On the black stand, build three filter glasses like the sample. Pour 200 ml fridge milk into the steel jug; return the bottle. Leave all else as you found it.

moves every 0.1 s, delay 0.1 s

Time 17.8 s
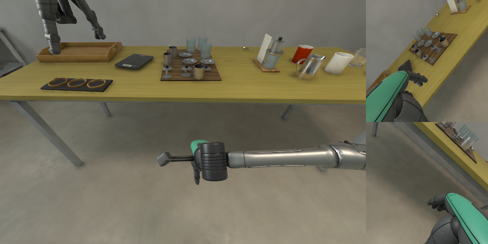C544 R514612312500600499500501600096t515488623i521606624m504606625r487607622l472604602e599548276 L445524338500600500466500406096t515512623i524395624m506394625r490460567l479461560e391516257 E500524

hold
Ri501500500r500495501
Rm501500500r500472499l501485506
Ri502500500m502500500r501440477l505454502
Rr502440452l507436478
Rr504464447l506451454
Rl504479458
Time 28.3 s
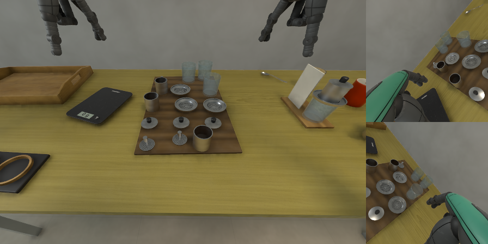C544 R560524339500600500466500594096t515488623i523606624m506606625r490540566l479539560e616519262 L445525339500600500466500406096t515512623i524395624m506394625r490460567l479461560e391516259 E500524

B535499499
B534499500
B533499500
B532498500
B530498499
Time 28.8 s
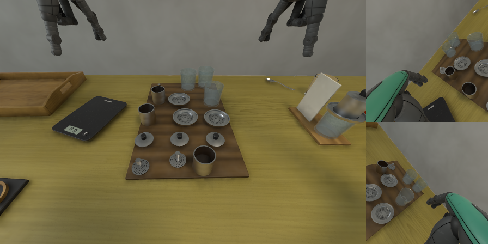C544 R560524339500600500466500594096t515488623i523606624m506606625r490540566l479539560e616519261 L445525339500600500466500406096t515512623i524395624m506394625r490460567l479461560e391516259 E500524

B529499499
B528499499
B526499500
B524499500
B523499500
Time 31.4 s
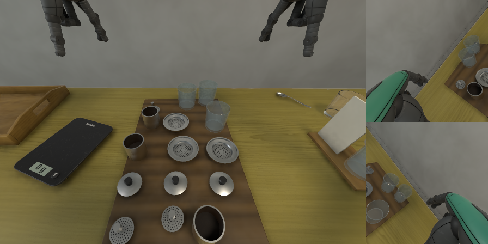C544 R560524339500600500466500594096t515488623i523606624m506606625r490540566l479539560e616519260 L448526340500600500466500406096t515510623i524399626m506395625r490460566l479461560e392516259 E500524

L535518518t500498501i500499500m500503500l500499500
L540520520r500500501l500500501
L542521520e523499522
L542521521e526498522
L542521521
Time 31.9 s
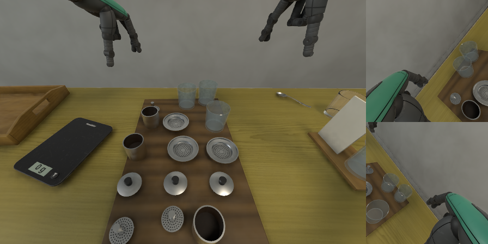C544 R560524339500600500466500594096t515488623i523606624m506606625r490540566l479539560e616519260 L469537350500600499466499406096t515508624i524398625m506398625r490460566l478461560e404516271 E500524

L542521521
L542522521
L543522520501501500500
L542522520
L541520520e538504515
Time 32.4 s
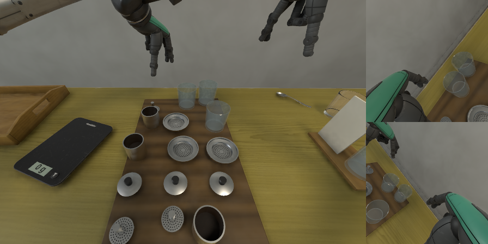C544 R560524339500600500466500594096t515488623i523606624m506606625r490540566l479539560e616519260 L491549362500600499465499406095t515508624i524398626m506398625r490460566l478461560e422519282 E500524

L537518519e537504512
L529514514e530503508
L520510510
L509504505
L502502501
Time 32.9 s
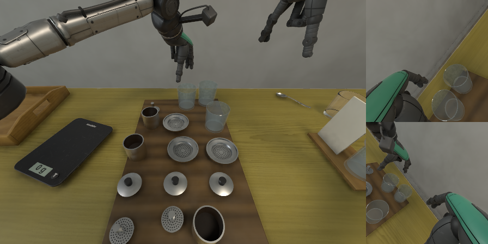C543 R560525339500600500466500594096t515488623i523606624m506606625r490540566l479539560e616519260 L505556369500600500465500406095t515508624i524398626m506398625r490460566l478461560e436520286 E500524

hold
L500499500
hold
L501500500
L502506500
L503512501
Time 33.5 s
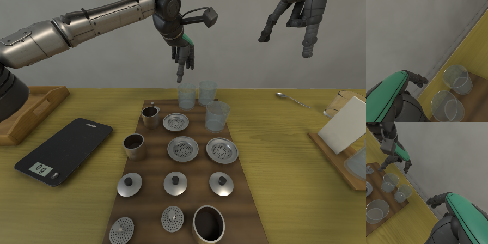C543 R560525339500600500466500594096t515488623i523606624m506606625r490540566l479539560e616519260 L505557369500600500465500406095t515508624i524398626m506398625r490460566l478461560e437521287 E500524

L504517501
L504519501
L503519500
L501519500
L499518500
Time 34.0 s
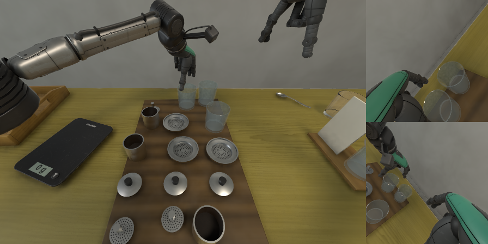C543 R560525339500600500466500594096t515488623i523606624m506606625r490540566l479539560e616519260 L507566369500600500465500406095t515508624i524398626m506398625r490460566l478461560e437526287 E500524

L500518500
L500517500
L500514500
L500508499
L500502499
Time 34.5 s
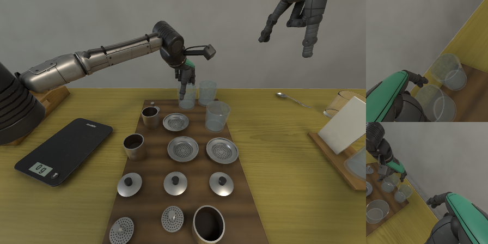C543 R560525339500600500466500594096t515488623i523606624m506606625r490540566l479539560e616519260 L507575369500600500465500406095t515508624i524398626m506398625r490460566l478461560e437530288 E500524

hold
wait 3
Lt500494500i500504500m500506500
Lt500489500i500509500m500511500
Lt500488500i500510500m500512500
L500500500t500489500i500510499m500512500
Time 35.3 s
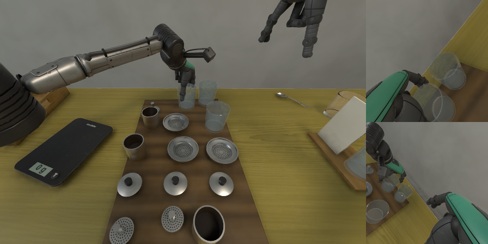C543 R560525339500600500466500594096t515488623i523606624m506606625r490540566l479539560e616519260 L507575369500600500465500406080t515500625i524405626m506405625r490460566l478461560e436530288 E500524

Lt500490500i500510500m500511500
Lt500499500i500509500m500501500
Lt500493500i500499500m500502500r500500499l501500499
Lt500485499i499501500m500504499r500500497l501500497
Lt501478499i499503500m500507499
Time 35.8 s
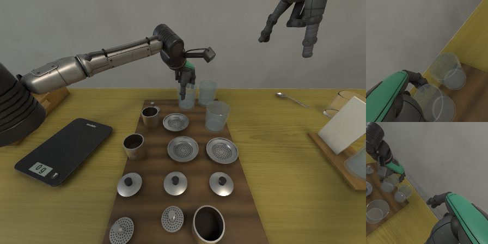C543 R560525339500600500466500594096t515488623i523606624m506606625r490540566l479539560e616519260 L507575369500600500465500406069t515496624i524412625m506412625r490460566l479461560e437530288 E500524

Lt501481499i499507500m500508499r500500497
Lt500481499i500510500m500512499r500500497l501500497
Lt500482499r500500497
Lr500500497
Lr500500497l500500498
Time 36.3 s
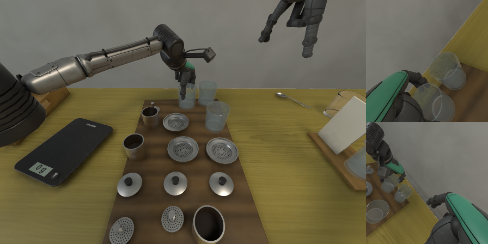C543 R560525339500600500466500594096t515488623i523606624m506606625r490540566l479539560e616519260 L507575369500600500465500406067t515494624i524411625m506412625r490461560l479461554e437530288 E500524

hold
Lt500481499r500499497l500500498
Re502493496
Re502487492 Le501499500
Re502486491 Lm500510499r499499499l500499499
Re501488493
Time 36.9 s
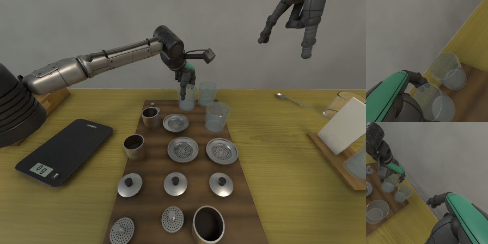C543 R560525339500600500466500594096t515488623i523606624m506606625r490540566l479539560e616515257 L507576369500600500465500406067t515494624i524412625m506412625r490460557l479461552e437530288 E500524

hold
Lt501480499r500498499l500499499
hold
hold
Rt500504501i501497501m500496500 L500493500
Rt500507502i500494502r500500499l500500499 L500487500e501491500
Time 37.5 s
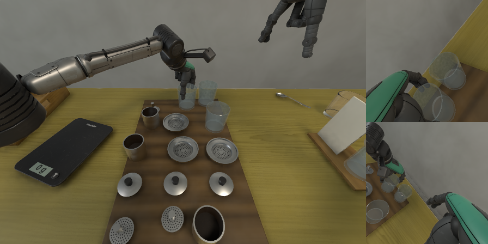C543 R560525339500600500466500594096t515488623i523606624m506606625r490540566l479539560e616513256 L507576369500600500465500406067t515494624i524412625m506412625r490458556l478459551e437530288 E500524

Rt500501500i500497501m500498500r500501500 L500478499
Rt500501500m500499500 L498473498
Rt500499500 L490467494
L479466489
L468469484
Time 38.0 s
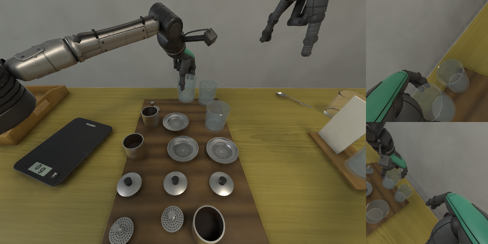C544 R560524339500600500466500594096t515491624i523602625m506603625r490541566l479539559e616513256 L504562368500600500465500406067t515494624i524411625m506412625r490458556l478459551e432523286 E500524

R498501499r500499500 L461474480e460489486
R495506499 L458477479e459490483
R490513500 L458477479e461494481
R483523500e500502501 L458476479e464496480
R476532499 L458476478e467495479
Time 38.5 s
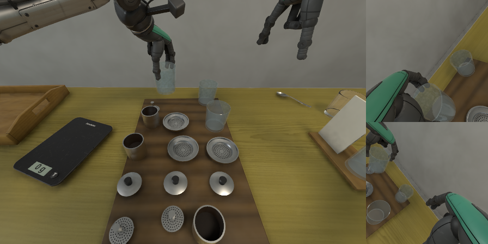C544 R557528339500600500466500594096t515491624i523602625m506603625r490540566l479539559e616514257 L484549357500600501465501406067t515494624i524411625m506412625r490458556l478459551e412518277 E500524

R472536499 L458476478e469494477
R470539500 L459476479
R470540500 L458477479
R470540499500501501500 L458477479
R471537499 L460477480
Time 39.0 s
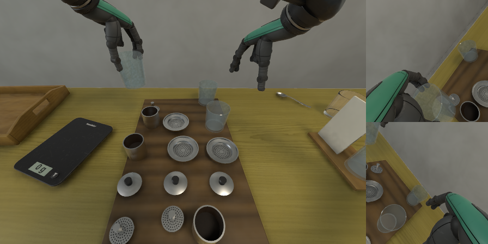C544 R542549339500600500466500594096t515491624i523602625m506603625r490540566l479539559e614518262 L461537346500600501465501406067t515494624i524411625m506412625r490458556l478459551e396517264 E500524

R474534499 L464479481
R480527500 L472483485t502481498i498508500l500499500
R487518500500500500500e494502507 L481488490
R494508500e497498503 L491494495e495496494
Le499497498
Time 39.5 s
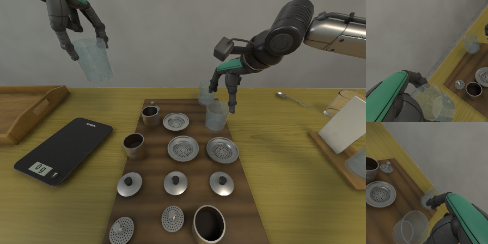C544 R532563339500600500467500594096t515491624i523602625m506603625r490540566l479539559e610520266 L447528339500600500465500406067t516493624i523411625m506412625r490458556l478458551e391518257 E500524

R500499499 L500498499
hold
R500501500
R500506500
R501512499 Lt500481499
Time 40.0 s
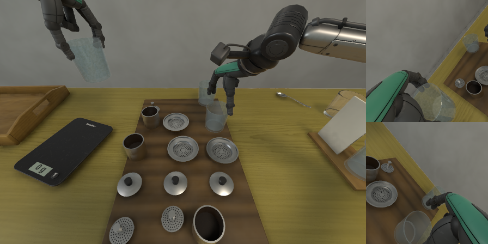C544 R531564339500600500466500594096t515491624i523602625m506603625r490540566l479539559e610521267 L446528339500600500465500406067t516493624i523411625m506412625r490457556l478458551e390517257 E500524

R501516499
R501518499
R500517499
R500514499
R500508500
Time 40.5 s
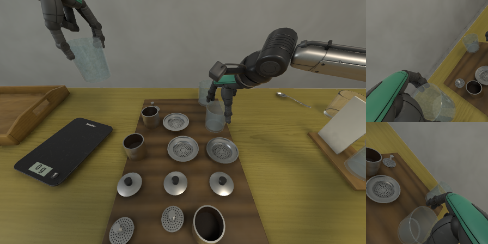C544 R531573338500600500466500594096t515491624i523602625m506603625r490540566l479539559e611524267 L446528339500600500465500406067t516494624i523411625m506412625r490457556l478458551e390517257 E500524

Lt499481499
hold
hold
hold
Rt500503500i500498500m500497500
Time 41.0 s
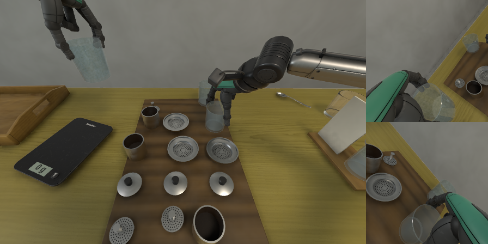C544 R531574339500600500466500594096t515492624i523602625m506603625r490540566l479539559e611525267 L446528339500600500465500406067t515494624i523411625m506412625r490457556l478458551e390517257 E500524

Rt500509500i500492500m500492500
Rt500512500i500488500m500488500
Rt500511500i500489500m500488500
Rt500511500i500489500m500488500
Rt500502500i500501500m501500500
Rt500507500i500499500m500499500r500501498l500500499
